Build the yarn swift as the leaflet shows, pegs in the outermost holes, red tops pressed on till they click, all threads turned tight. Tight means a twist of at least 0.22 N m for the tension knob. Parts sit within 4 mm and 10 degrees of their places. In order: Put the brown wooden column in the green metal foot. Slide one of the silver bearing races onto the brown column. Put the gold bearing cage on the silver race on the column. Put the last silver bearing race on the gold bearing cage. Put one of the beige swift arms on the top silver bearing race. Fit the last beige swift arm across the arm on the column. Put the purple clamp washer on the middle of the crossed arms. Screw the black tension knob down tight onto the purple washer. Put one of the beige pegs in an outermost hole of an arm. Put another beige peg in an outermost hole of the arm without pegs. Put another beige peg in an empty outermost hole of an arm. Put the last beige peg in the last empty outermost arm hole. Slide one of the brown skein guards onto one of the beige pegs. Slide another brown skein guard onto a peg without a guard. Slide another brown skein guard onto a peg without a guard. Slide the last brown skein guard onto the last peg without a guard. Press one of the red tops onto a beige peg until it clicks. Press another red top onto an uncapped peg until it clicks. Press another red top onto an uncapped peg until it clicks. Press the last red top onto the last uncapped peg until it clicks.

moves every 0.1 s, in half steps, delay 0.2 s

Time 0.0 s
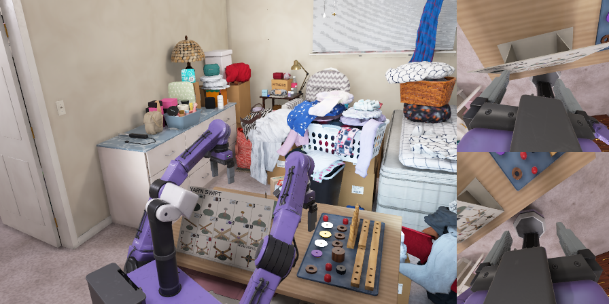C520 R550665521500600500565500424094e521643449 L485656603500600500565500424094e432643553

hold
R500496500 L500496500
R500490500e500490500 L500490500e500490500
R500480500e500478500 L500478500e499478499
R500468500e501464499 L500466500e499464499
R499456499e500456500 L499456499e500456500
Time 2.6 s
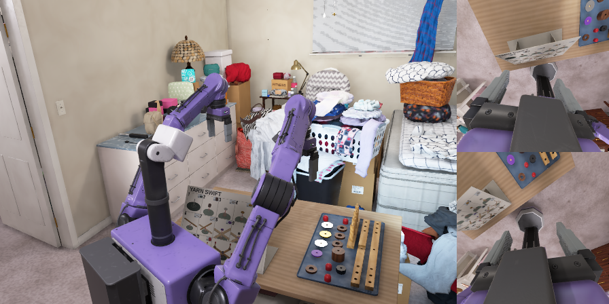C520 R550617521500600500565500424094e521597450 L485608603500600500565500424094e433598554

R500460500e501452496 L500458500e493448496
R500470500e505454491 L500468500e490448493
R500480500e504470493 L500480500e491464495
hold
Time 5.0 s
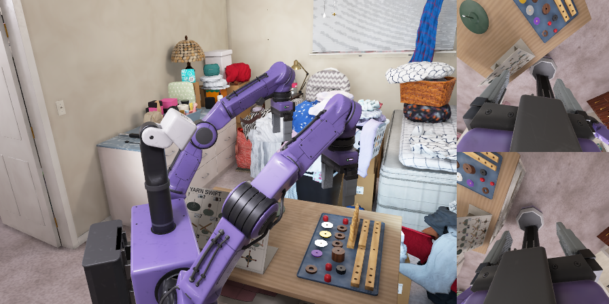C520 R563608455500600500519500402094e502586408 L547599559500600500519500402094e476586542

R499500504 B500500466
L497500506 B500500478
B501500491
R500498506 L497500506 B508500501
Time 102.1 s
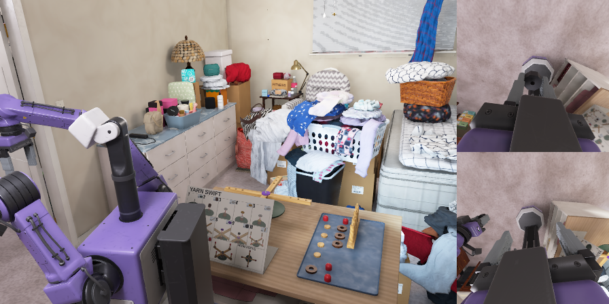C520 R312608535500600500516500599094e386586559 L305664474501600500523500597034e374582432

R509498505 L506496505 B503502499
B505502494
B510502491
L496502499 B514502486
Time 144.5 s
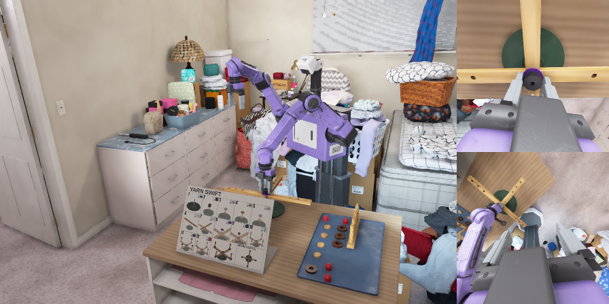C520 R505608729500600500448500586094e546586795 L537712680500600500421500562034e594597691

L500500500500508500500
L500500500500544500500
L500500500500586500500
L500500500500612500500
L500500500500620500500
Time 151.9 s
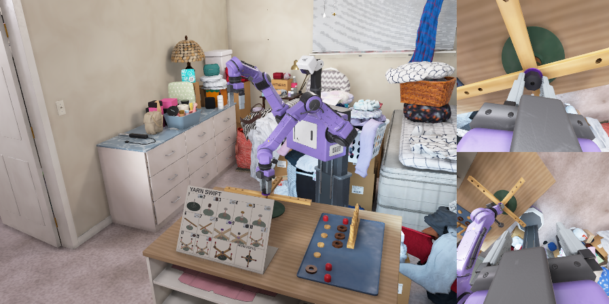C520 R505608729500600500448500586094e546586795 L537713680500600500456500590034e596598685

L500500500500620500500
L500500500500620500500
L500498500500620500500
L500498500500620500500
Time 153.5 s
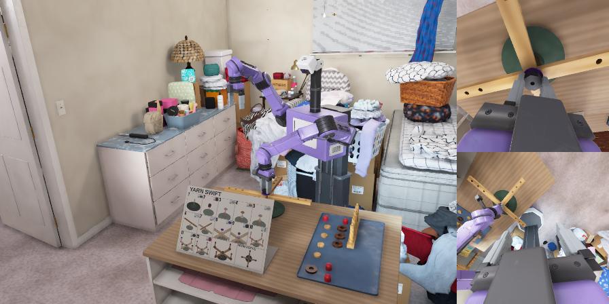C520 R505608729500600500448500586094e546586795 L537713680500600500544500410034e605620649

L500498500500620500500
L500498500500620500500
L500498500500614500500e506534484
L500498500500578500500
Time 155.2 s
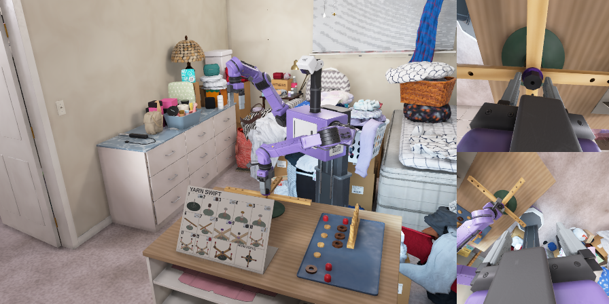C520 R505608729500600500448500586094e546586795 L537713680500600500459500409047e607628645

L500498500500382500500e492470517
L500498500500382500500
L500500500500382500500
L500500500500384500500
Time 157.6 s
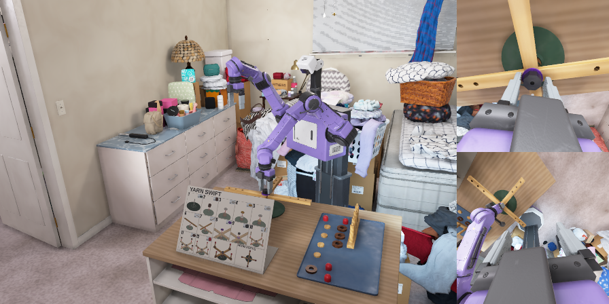C520 R505608729500600500448500586094e546586795 L537713680500600500424500566047e594597690

hold
L500500500500500500474
hold
hold
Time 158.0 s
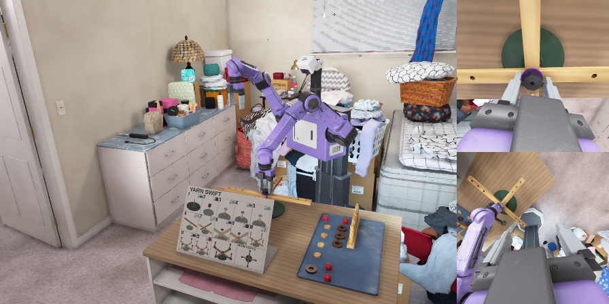C520 R505608729500600500448500586094e546586795 L537713680500600500421500562042e594597691

hold
L500500500500508500500
L500500500500544500500
L501500501500586500500
L501500501500612500500
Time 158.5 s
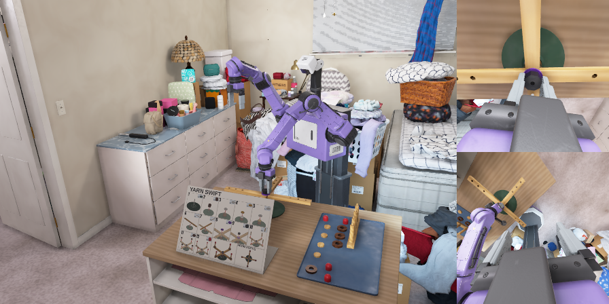C520 R505608729500600500448500586094e546586795 L537713680500600500424500565034e594597689

L501500501500620500500e516512438
L501500501500620500500
L500500500500620500500
L500500500500620500500
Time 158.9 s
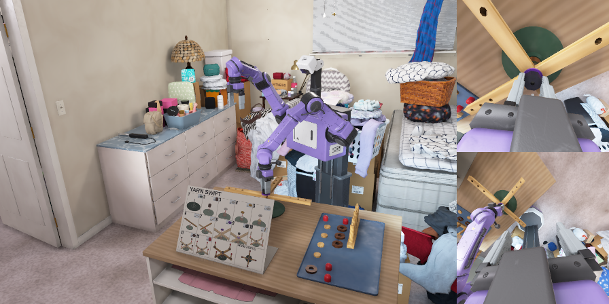C520 R505608729500600500448500586094e546586795 L537713680500600500484500599034e597599679

L500500500500620500500
L500500500500620500500
L500500500500620500500
L500500500500620500500e516534444
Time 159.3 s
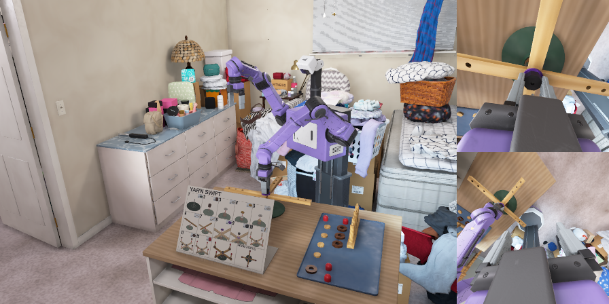C520 R505608729500600500449500586094e546586795 L537713680500600500558500581034e600603669

L500500500500616500500
L500500500500592500500
L500500500500492500500
hold
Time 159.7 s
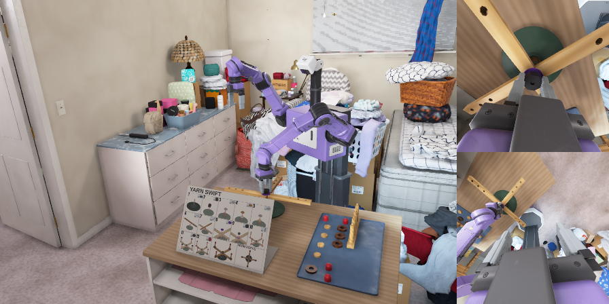C520 R505608729500600500449500586094e546586795 L537713680500600500598500519034e602609660

hold
hold
hold
L500500500500496500513
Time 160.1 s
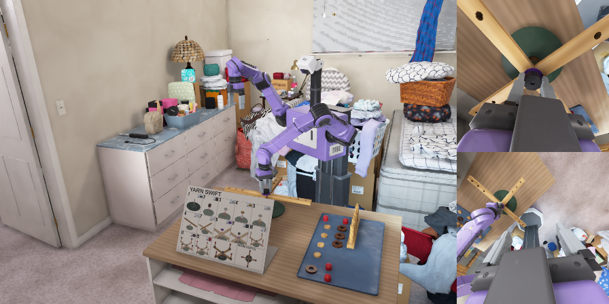C520 R505608729500600500449500586094e546586795 L537713680500600500596500529034e601607662

hold
L500498500
L504480496500496500500
L512458490499492499500
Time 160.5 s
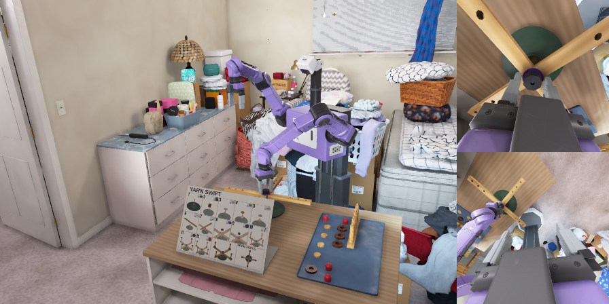C520 R505608729500600500449500586094e546586795 L537713680500600500595500530047e601607662

L531444472496482499500
L552446455494472497500
L564464445493462496500e558462493
L571484440491460495500e551470495
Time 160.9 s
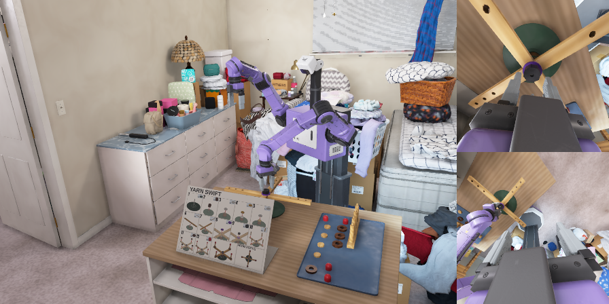C520 R505608729500600500448500586094e546586795 L542704676500600498592501540047e609601662

L572498442491458492500e544474499
L574502443491458492500e540476504
L576504447491458492500
L577502448493458493497
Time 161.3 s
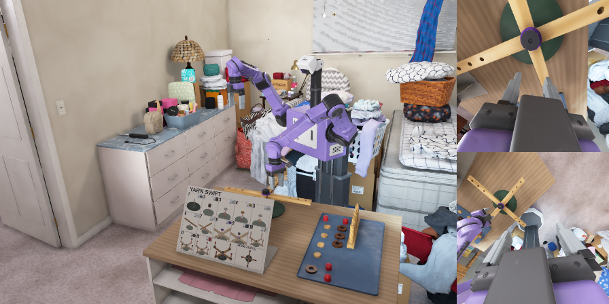C520 R505608729500600500448500586094e546586795 L553702666504600494580500560047e618595661

L579502453494458492500
L580502454495458490497
L579504455494458489500
L579504458494458489496
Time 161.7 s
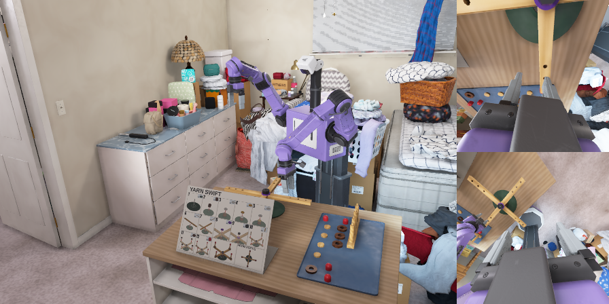C520 R505608729500600500449500586094e546586795 L567703656511599492560500580041e625592662

L580502462495458490500e531488504
L582502464495458490497e534490501
L585502467497458489500e530490503
L584502468497460489500
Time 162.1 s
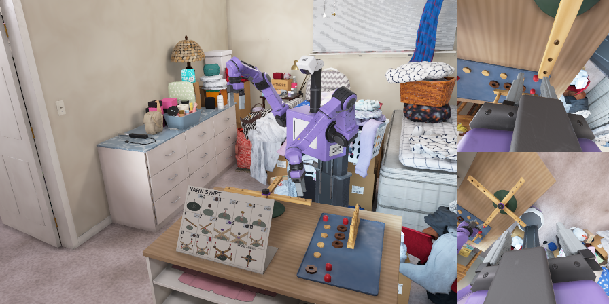C520 R505608729500600500449500586094e546586795 L582703648519598493536500593034e631589663

L584502471498460490500
L584502474499460489500
L587502476499458489500
L585500478499458489500
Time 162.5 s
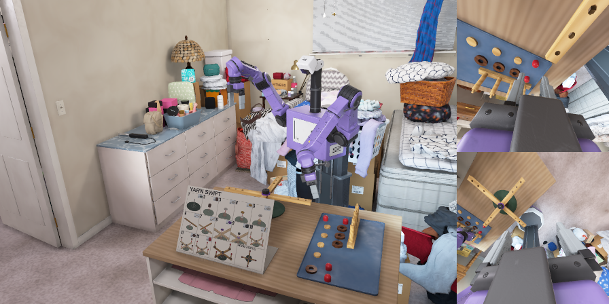C520 R505608729500600500448500586094e546586795 L600704642527596498507500600034e636587664

L587500479501458490500
L588502483502460489500
L589502486502460489500e512496505
L589502489502460489500e494492513
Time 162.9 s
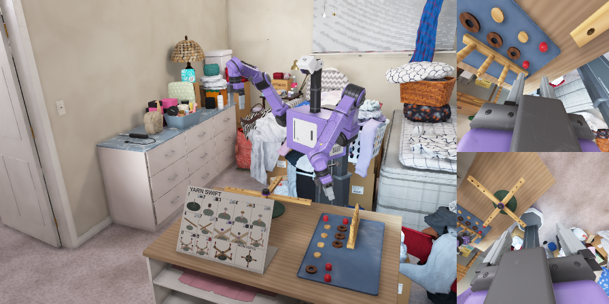C520 R505608729500600500448500586094e546586795 L615704638532595506483500599034e641586665

L587500490504458490500e478492515
L587502493504458490500e469496513
L579500494502464491500e469500507
L569500496504470493500e475502501
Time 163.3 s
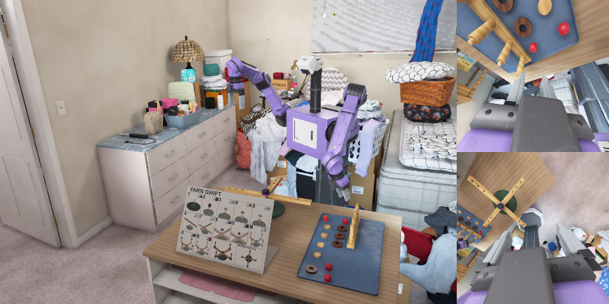C520 R505608729500600500448500586094e546586795 L633704636535592519454499589034e639585667

L545500498503480494500e483502498
L523500499e490502499
Le496502502
L500498500500500500500
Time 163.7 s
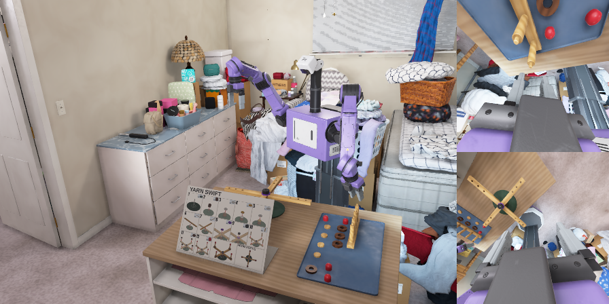C520 R505608729500600500448500586094e546586795 L643705635535590526441500581034e636586667

hold
L500500500
L497504494
L492508488500502500500e481508491
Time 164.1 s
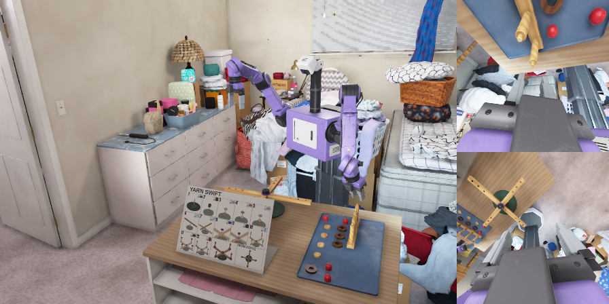C520 R505608729500600500449500586094e546586795 L643704635535590526441500581034e636586667

L492520488e465514485
L494536492500502500500e465520476
L497548497
L500552500
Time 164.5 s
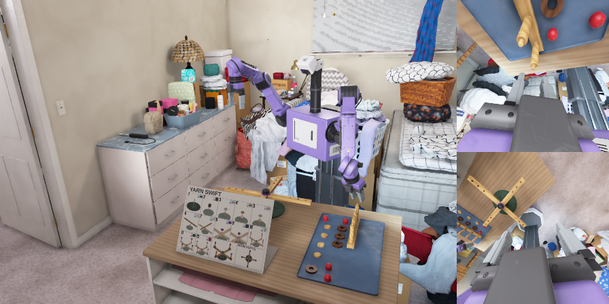C520 R505608729500600500448500586094e546586795 L642707633535590525442500581034e631588664

L501552501
L501550501
L500538500
L500522500
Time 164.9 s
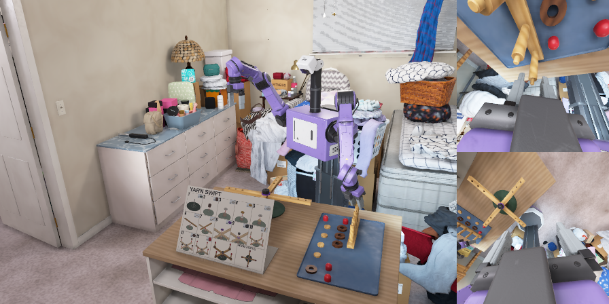C520 R505608729500600500448500586094e546586795 L642717633535590526442500582034e628594658

hold
hold
hold
L500498500500500500473
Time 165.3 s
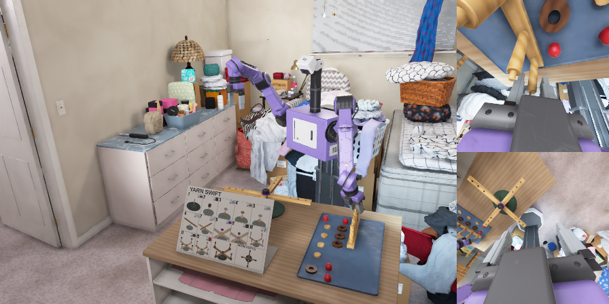C520 R505608729500600500449500586094e546586795 L642721633535590525442500582034e627596656

hold
hold
hold
hold
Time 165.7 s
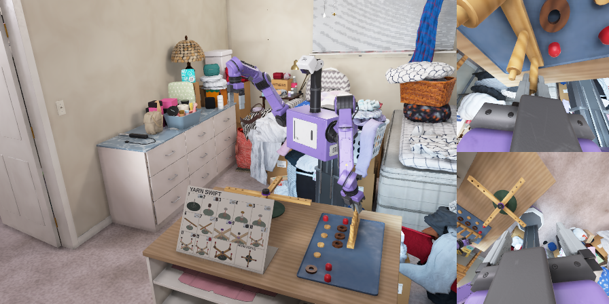C520 R505608729500600500449500586094e546586795 L642720633535590525442500582017e627596656

hold
L499476501
L496448502
L486418509
L470404518500496500500
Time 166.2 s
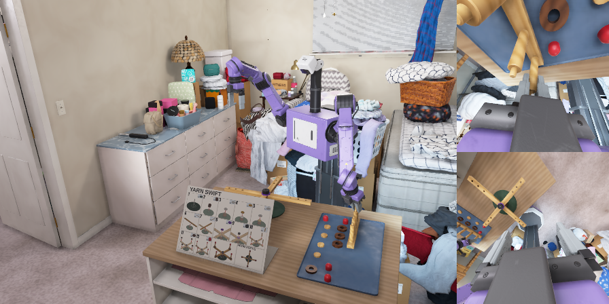C520 R505608729500600500448500586094e546586795 L642716633536590525442500582017e628593659

L444416535500492500500
L420440549501490499500
L404466561503488500500
L397482568503486500500
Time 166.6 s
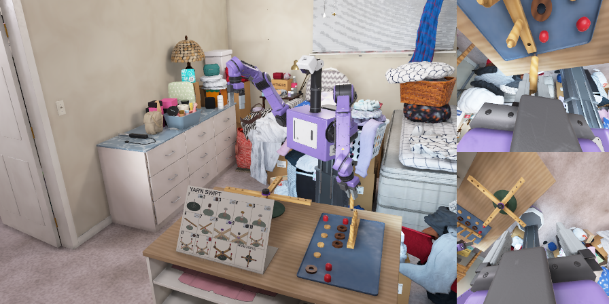C520 R505608730500600500449500586094e546586795 L633701639534590526439501579017e628584672

L397490574501484501500
L402490578501484501500
L403490582501484501500
L405490584501484501500
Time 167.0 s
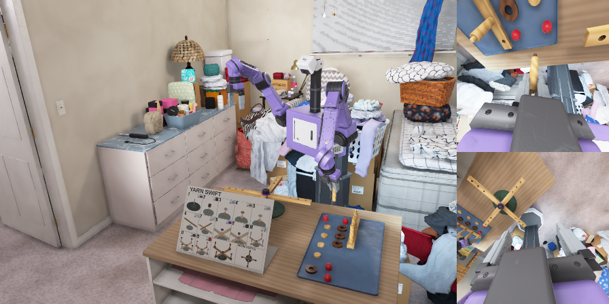C520 R505608729500600500448500586094e546586795 L614698652532590529432501574017e622583681

L406492588501484501500
L411490589501486501500
L412490593501486501500
L416490594501484501500
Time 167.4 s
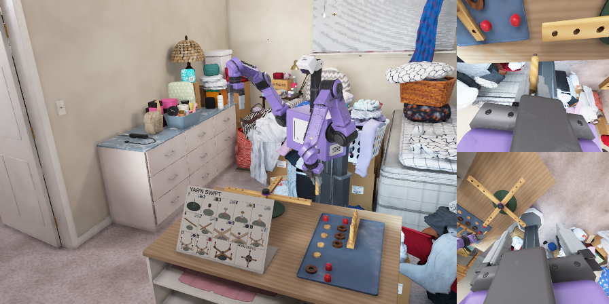C520 R505608729500600500448500586094e546586795 L597696668529590532426501567017e618582688

L419490600501484501500
L422490600501484501500
L425490602501484501500
L428490605501484501500e491504519
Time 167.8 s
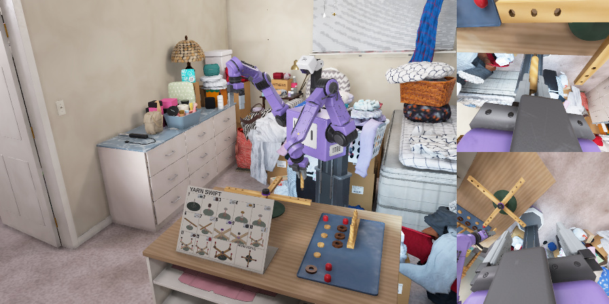C520 R505608729500600500449500586094e546586795 L582694686526590534420501560017e615582696

L433490609501484501500e493504505
L436492612503486503500e492504490
L438496612504486501500e485508486
L443502610504486501500e477514490
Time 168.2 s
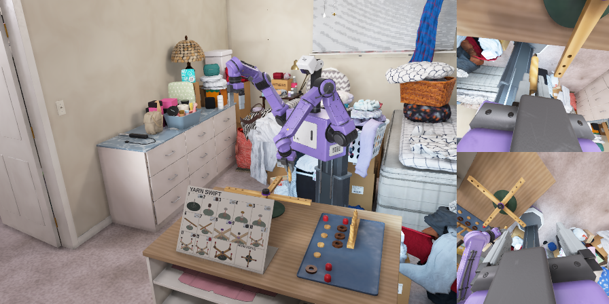C520 R505608729500600500449500586094e546586795 L570693705523590536414501552017e614582699

L451512598501486501500e471518487
L463516582501488501500e471516493
L477512552e480512495
hold
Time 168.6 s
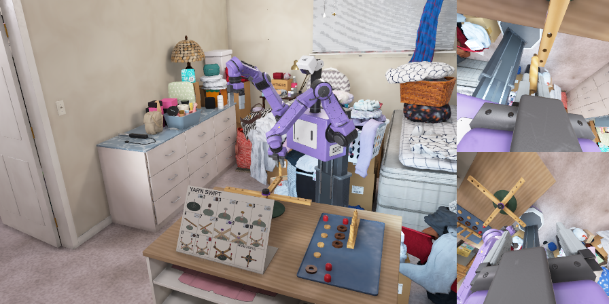C520 R505608729500600500449500586094e546586795 L561695724520590538411501545017e609585697

hold
hold
hold
L503502511
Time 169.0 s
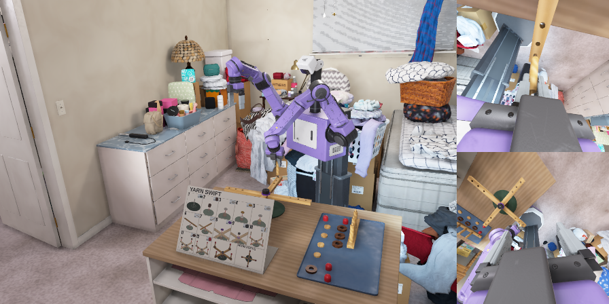C520 R505608729500600500449500586094e546586795 L559695726519590539410500544017e608586697

L508504521e501500496
L508504521e501500490
L506504514e499502486
L503504506e498502490
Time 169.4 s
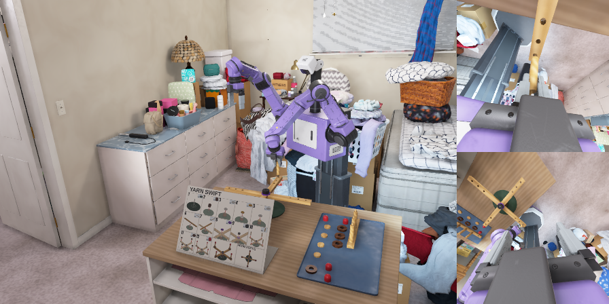C520 R505608729500600500449500586094e546586795 L560696729519590539410500544017e608586697

L501506501
L500506500
L500508500
L500510500
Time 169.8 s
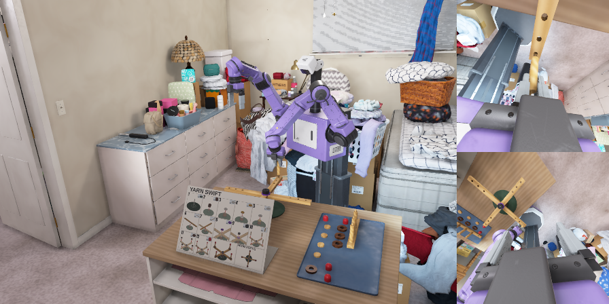C520 R505608729500600500448500586094e546586795 L561697730519590539410500544017e607587695

L500512500
hold
hold
hold
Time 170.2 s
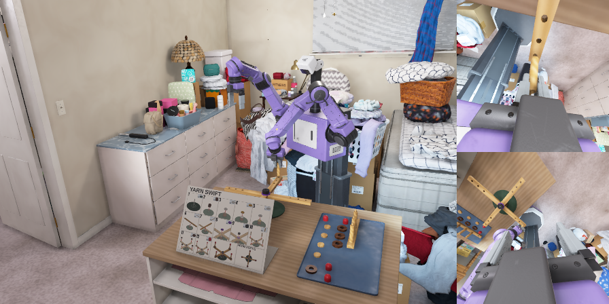C520 R505608729500600500448500586094e546586795 L561699730519590539410500544017e606587695

L500508500
L500516500
L500522500
L500522500
L500518500
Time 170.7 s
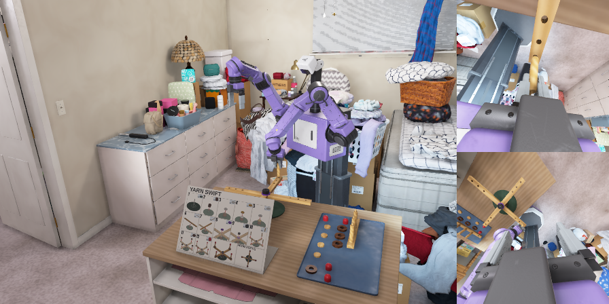C520 R505608729500600500448500586094e546586795 L561700730519590539410500544017e604588695

L500512500
hold
hold
hold
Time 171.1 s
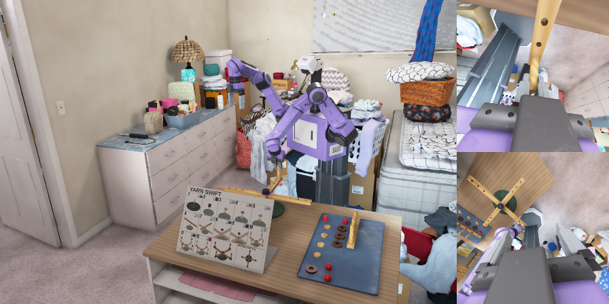C520 R505608729500600500448500586094e546586795 L561702730519590539410500544017e604589695

L500504500
L500500500500500500510
L500498500
hold
hold
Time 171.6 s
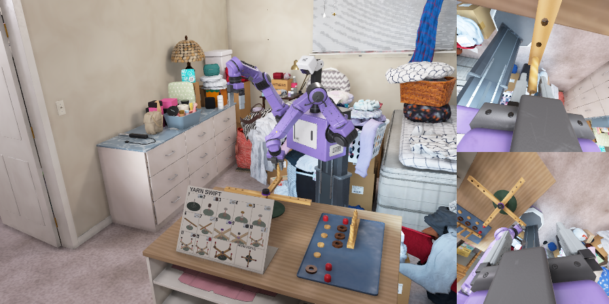C520 R505608729500600500449500586094e546586795 L561702730519590539410500544027e604589695

L501496501
L500476500
L500448497
L502416489
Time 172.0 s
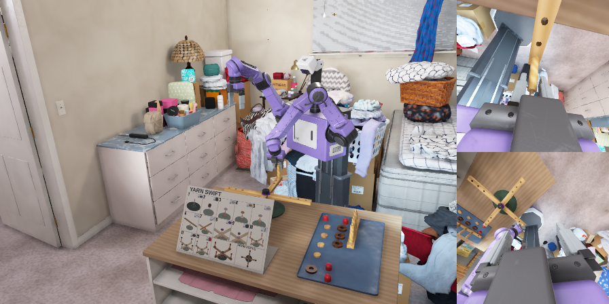C520 R505608729500600500449500586094e546586795 L561700730519590539410500544027e605588695

L507400477
L519416447500504500500
L529446415
L535482394499506499500
